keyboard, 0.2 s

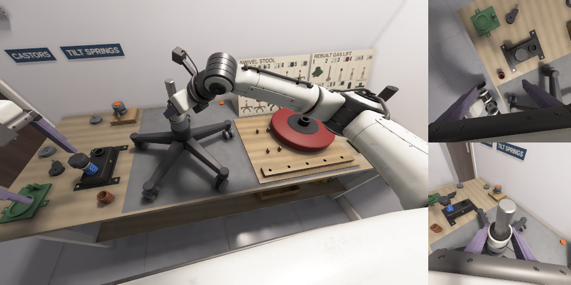R -136 309 408, -58 68 46, 62 0 78, 58. L -411 319 173, 0 100 0, 11 0 99, 128. Base. Head -12 50. Camera 557, 0 77 64, 100 0 0

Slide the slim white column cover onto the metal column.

R> z22
